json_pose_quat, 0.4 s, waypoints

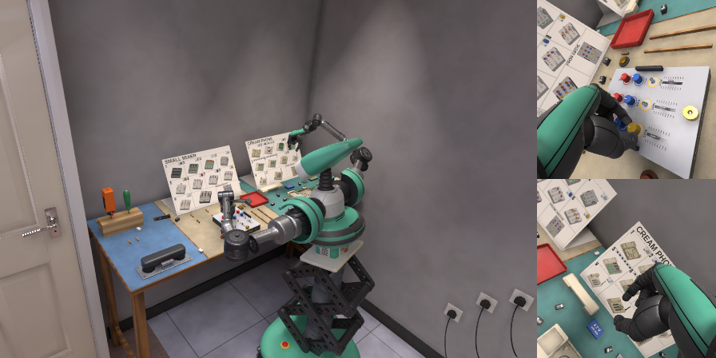R 473 -331 291, 2 1 -100, 98 18 2, 13, tips 15 28 124, 15 67 126, 7 44 74, -10 40 66, -21 39 59. L 451 206 57, 0 1 -100, -59 81 0, 4, tips 15 -34 124, 16 -61 125, 7 -44 67, -10 -41 60, -22 -40 54. Base. Camera -560 1319 1065, 52 -72 -45, -78 -62 8
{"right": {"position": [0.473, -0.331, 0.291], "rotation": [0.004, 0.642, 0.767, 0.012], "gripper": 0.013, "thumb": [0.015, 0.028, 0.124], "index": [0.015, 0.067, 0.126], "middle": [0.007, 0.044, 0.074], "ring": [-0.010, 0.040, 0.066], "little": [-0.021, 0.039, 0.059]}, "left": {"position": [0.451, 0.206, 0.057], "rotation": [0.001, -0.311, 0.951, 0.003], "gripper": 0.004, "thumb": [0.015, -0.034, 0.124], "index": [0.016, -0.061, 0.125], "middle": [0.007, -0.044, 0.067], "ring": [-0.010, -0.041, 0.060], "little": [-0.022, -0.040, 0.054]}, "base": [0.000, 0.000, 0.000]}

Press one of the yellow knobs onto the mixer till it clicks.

{"right": {"position": [0.472, -0.331, 0.291], "middle": [0.006, 0.043, 0.074]}, "left": {"position": [0.450, 0.206, 0.059], "rotation": [0.002, -0.311, 0.951, 0.003], "thumb": [0.015, -0.033, 0.124], "index": [0.015, -0.061, 0.125], "ring": [-0.010, -0.041, 0.059], "little": [-0.021, -0.040, 0.054]}}
